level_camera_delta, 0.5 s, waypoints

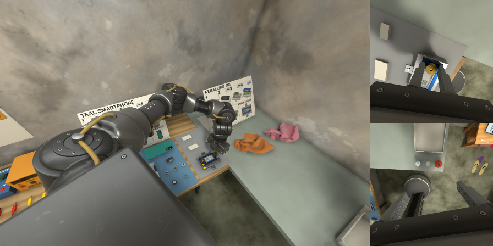R 563 271 -75, 0 100 0, 70 0 -72, 110. L 172 672 448, 0 100 0, 58 0 -81, 31. Base. Head 46 44. Camera 718, 0 70 72, 100 0 0

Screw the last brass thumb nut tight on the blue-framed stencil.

R500500500 L500501500500459500500 B500500500
